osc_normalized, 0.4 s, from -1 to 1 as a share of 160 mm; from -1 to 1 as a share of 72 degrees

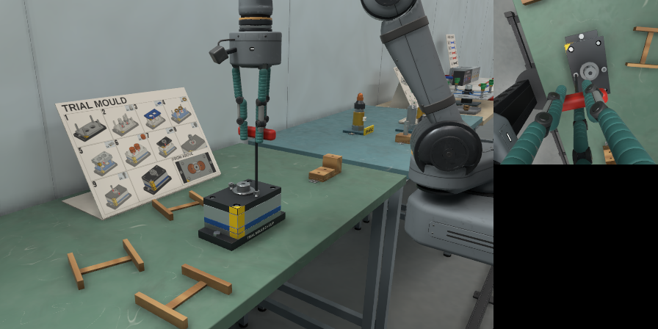R 433 288 226, 0 1 -100, 86 51 0, 30. Base. Camera -65 922 411, 60 -74 -30, -77 -63 -1

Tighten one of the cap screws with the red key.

[0.021, -0.009, -0.001, -0.005, 0.000, -0.663, 0.68, 0.000, 0.000, 0.000]
